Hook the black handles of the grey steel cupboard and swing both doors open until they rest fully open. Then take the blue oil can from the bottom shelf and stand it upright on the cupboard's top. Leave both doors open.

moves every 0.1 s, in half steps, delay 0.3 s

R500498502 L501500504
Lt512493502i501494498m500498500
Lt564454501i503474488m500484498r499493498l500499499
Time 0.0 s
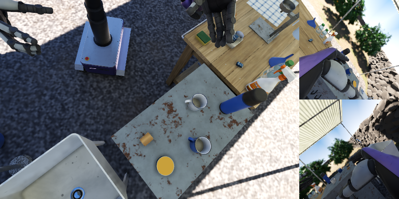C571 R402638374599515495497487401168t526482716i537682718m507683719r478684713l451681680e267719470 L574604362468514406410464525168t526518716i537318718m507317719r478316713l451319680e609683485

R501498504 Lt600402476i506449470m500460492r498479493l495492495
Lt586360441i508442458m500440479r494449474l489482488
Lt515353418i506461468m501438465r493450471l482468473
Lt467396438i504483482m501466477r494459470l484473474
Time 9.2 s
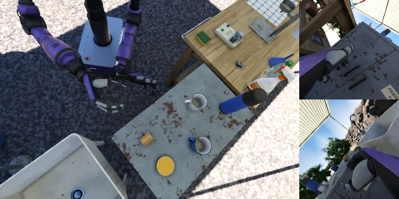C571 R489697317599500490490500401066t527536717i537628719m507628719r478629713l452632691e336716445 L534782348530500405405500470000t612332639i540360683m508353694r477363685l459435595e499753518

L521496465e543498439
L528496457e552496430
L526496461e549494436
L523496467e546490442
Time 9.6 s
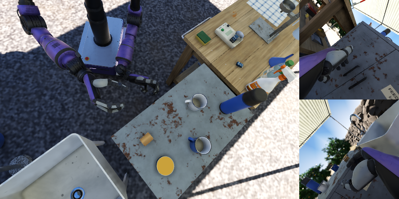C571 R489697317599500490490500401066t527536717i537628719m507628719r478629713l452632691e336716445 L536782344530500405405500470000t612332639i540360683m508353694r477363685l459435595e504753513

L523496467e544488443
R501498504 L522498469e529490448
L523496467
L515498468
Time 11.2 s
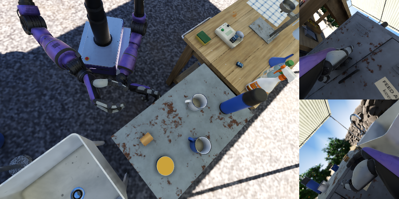C571 R489697317599500490490500401066t527536717i537628719m507628719r478629713l452632691e336716445 L535782326527500404404500473000t612332639i541355685m508352694r476360686l459435595e511750493

L461498592496520499500e578494563
L466500602496520497500i500501499m500499500e566492580
L471500607496520497500e559490587
L479500610496520497500e561484587
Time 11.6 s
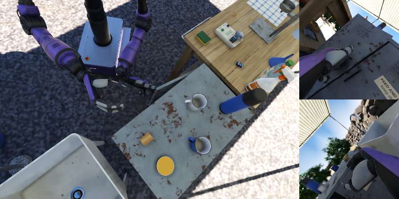C571 R489697317600500490490500400066t527536717i537628719m507628719r478629713l452632691e336716445 L527782342517502401401499483000t612332639i541359684m508353694r476362685l459435595e525751511

L484500613496520499500e563478585
L492500614494520499500e564470579
L498500615494518497500m500498501e566464576
L507500614494518499500e569458570
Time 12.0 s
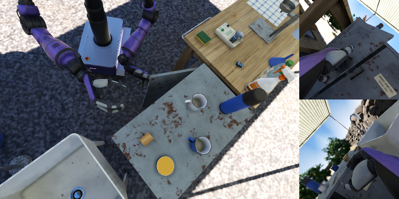C571 R489697317600500490490500400066t527536717i537628719m507628719r478629713l452632691e336716445 L521782364503503400400499497000t612332639i541359683m508353693r477362685l459435595e539747532

L513500613494518499500e572454564
L521500612496518499500e575446559
L529500611496516499500e574442552
L536500608496516499500r500502500e575436545
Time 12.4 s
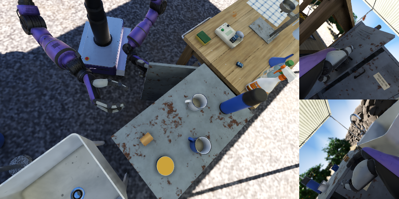C571 R489697317600500490490500400066t527536717i537628719m507628719r478629713l452632691e336716445 L521782385491502400400499509000t612332639i541359684m508353693r477362685l459435595e551740547

L542500607496516499500m500497502e574434536
L550500604496516501500e573430528
L557498601496514501500e570428522
L564500596496514499500e567426513
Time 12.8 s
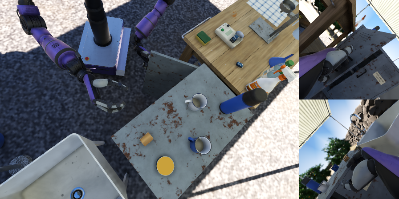C571 R489697317600500490490500400066t527536717i537628719m507628719r478629713l452632691e336716445 L528782410476502403403500524000t612332639i541359684m508354692r477362686l459435595e574721562

L570500592498514500500e564428505
L575500587498514502500m500496503e561430496
L580500580498512502500e556434486
L578500567498510502500e550444471
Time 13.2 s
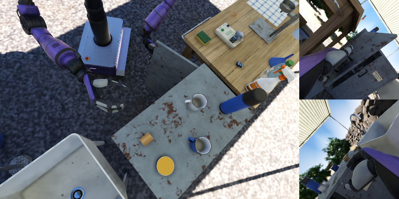C571 R489697317599500490490500401066t527536717i537628719m507628719r478629713l452632691e336716445 L540782430463501407407500537000t612332639i541359684m508354692r477363686l459435595e592702566

L573500556498510502500m500498502e542452471
L564500545498508502500m500499502e529466480
L557500538498506500500e520474485
L547500529498504500500m500500501r500500499
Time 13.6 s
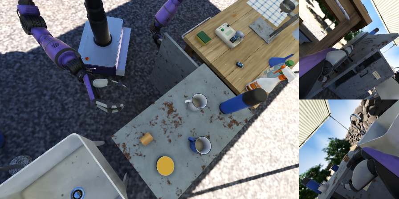C571 R489697317599500490490500401066t527536717i537628719m507628719r478629713l452632691e336716445 L556782445453501412412500547000t612332639i541359684m508351693r477363686l459435595e604687561

L539498524498502502500
L532498518500500502500m500501501
L528498516500500500500
L526500514498500500500
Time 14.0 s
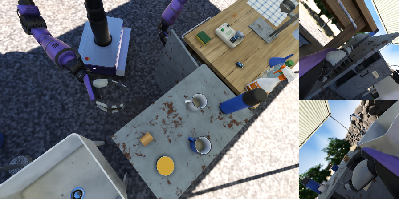C571 R489697317599500490490500401066t527536717i537628719m507628719r478629713l452632691e336716445 L565782450448501415415500552000t612332639i541359684m508351693r477364685l459435595e608681558

L524500513498500500500
L515500510
Lm500501500
L505500509
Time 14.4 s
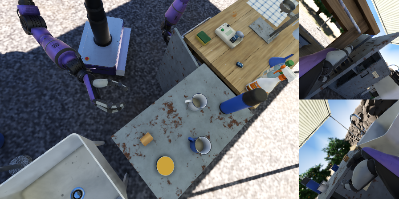C571 R489697317599500490490500401066t527536717i537628719m507628719r478629713l452632691e336716445 L571782453445500417417500555000t612332639i541359684m508352694r477363685l459435595e610679557

hold
hold
L503500505500488500500
L502500498500478500500
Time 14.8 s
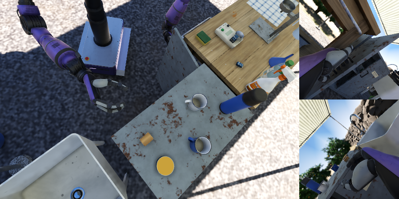C571 R489697317599500490490500401066t527536717i537628719m507628719r478629713l452632691e336716445 L572782453444500417417500556000t612332639i541359684m508353694r477363685l459435595e611678556

L501500492500468500500
L502500486500462500500
L502500482500458500500e461546537
L506500483500458500500
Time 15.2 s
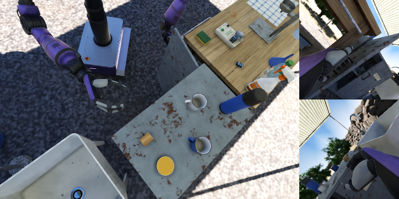C571 R489697317599500490490500401066t527536717i537628719m507628719r478629713l452632691e336716445 L573782451454500411411500546000t612332639i541359684m508353694r477363685l459435595e608681560

L532500500500460502500
L557500524500464502500
L536500561500478500500
L492500590e483496534
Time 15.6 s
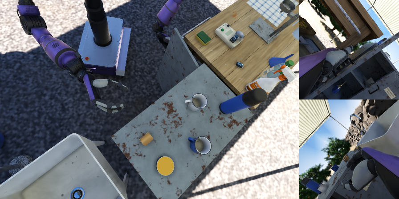C571 R489697317599500490490500401066t527536717i537628719m507628719r478629713l452632691e336716445 L576782447477500403403501523000t612332639i541360684m508353694r477363685l459435595e602687566

L466498602500498500500e483494536
L456498601498502502500e481496538
L448498598498504502500e479498537
L441492591e477498535
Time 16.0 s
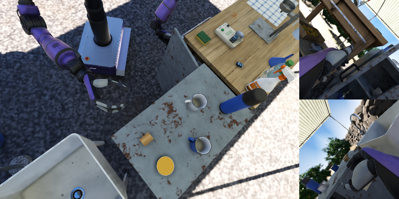C571 R489697317599500490490500401066t527536717i537628719m507628719r478629713l452632691e336716445 L581782460489501401401501511000t612332639i541360683m508353694r477363685l459435595e598688573

L425476562500502500500
L411462530502498500500
L404452493504496501500
L405446473506496499500
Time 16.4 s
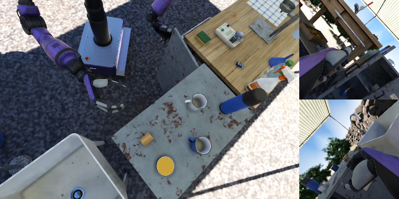C571 R489697317599500490490500401066t527536717i537628719m507628719r478629713l452632691e336716445 L570781480487502401401500513000t612332639i541360683m508353694r477363685l459435595e594685582

L408444461504496499500e481520509
L409446457504496501500
L412446452504496501500
L419448442504498501500
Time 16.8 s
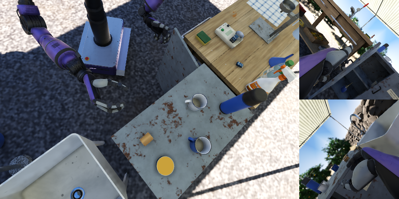C571 R489697317599500490490500401066t527536717i537628719m507628719r478629713l452632691e336716445 L548770477493510401400500507000t612332639i541360683m508353694r477363685l459435595e587686590

L439458427506498501500e467550489
L460468406508496501500e473560474
L486480395510498501500e483560459
L507492392510498499500e491558450
